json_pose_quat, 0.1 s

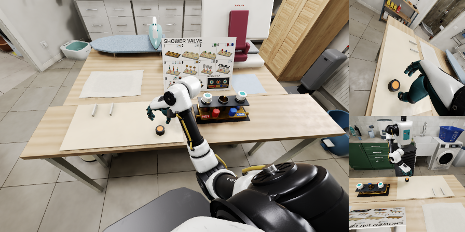R 460 -189 109, 0 0 -100, 76 65 0, 55, tips 15 12 125, 23 82 125, 6 82 125, -10 40 66, -21 39 60. Base. Camera 81 -40 630, 54 -32 -78, -48 -88 2
{"arm": {"position": [0.460, -0.189, 0.109], "rotation": [0.002, -0.417, -0.909, -0.002], "gripper": 0.055, "thumb": [0.015, 0.012, 0.125], "index": [0.023, 0.082, 0.125], "middle": [0.006, 0.082, 0.125], "ring": [-0.010, 0.040, 0.066], "little": [-0.021, 0.039, 0.060]}, "base": [0.000, 0.000, 0.000]}

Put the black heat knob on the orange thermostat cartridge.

{"arm": {"position": [0.459, -0.184, 0.068], "rotation": [0.002, -0.420, -0.908, 0.002], "gripper": 0.056, "index": [0.023, 0.083, 0.125], "middle": [0.006, 0.083, 0.125]}}
